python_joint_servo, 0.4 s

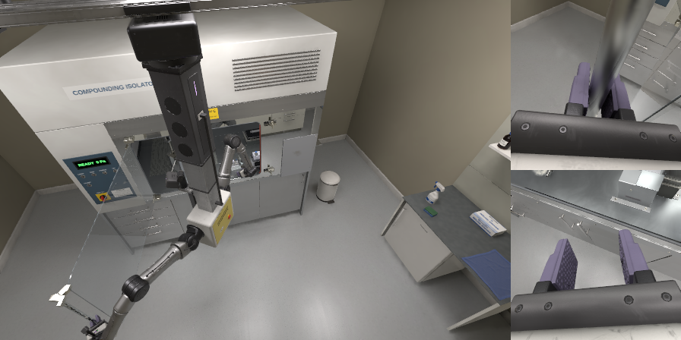R joints -3 143 -120 140 -94 -75 9, 35 -561 231, 74 -32 -58, -40 -92 -1, 50. L joints 153 69 124 58 69 95 -131, 324 775 229, 87 -47 -15, -48 -88 0, 17. Torso joints 359. Base. Camera -665 803 1722, 27 -67 -69, -93 -36 -2
right.servo_j([-0.056, 2.499, -2.088, 2.441, -1.633, -1.306, 0.152])
right.gripper.move(0.050)
left.servo_j([2.665, 1.204, 2.162, 1.018, 1.209, 1.650, -2.286])
left.gripper.move(0.017)
torso.move(0.359)
base.move(0.000, 0.000, 0.000)

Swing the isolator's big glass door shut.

left.servo_j([2.665, 1.203, 2.167, 1.023, 1.208, 1.651, -2.284])
left.gripper.move(0.012)
base.move(-0.016, -0.011, 0.010)
